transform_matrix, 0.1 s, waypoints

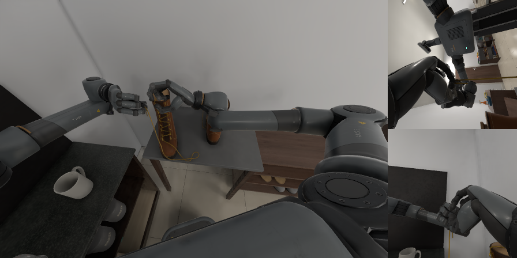R 477 20 369, -7 95 -32, 50 31 81, 3, tips 17 32 107, 25 60 109, 6 44 75, -13 40 67. L 495 41 341, -18 -95 -26, 91 -6 -42, 0, tips 17 -39 108, 24 -50 109, 6 -45 65, -13 -42 58. Base. Camera 124 -21 630, 62 -17 -76, -27 -96 0
right matrix: -0.860 0.505 -0.073 0.477 0.101 0.310 0.945 0.020 0.500 0.806 -0.317 0.369; gripper: 0.003; thumb: 0.017 0.032 0.107; index: 0.025 0.060 0.109; middle: 0.006 0.044 0.075; ring: -0.013 0.040 0.067
left matrix: -0.382 0.906 -0.183 0.495 0.309 -0.061 -0.949 0.041 -0.871 -0.419 -0.257 0.341; gripper: 0.000; thumb: 0.017 -0.039 0.108; index: 0.024 -0.050 0.109; middle: 0.006 -0.045 0.065; ring: -0.013 -0.042 0.058
base: 0.000 0.000 0.000

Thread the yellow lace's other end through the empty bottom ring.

right matrix: -0.859 0.506 -0.076 0.477 0.092 0.299 0.950 0.020 0.503 0.809 -0.303 0.369; thumb: 0.017 0.033 0.107; index: 0.025 0.059 0.109; ring: -0.013 0.040 0.066
left matrix: -0.390 0.905 -0.173 0.495 0.302 -0.052 -0.952 0.042 -0.870 -0.423 -0.253 0.341; thumb: 0.018 -0.043 0.106; index: 0.024 -0.046 0.107
base: 0.000 0.000 0.001
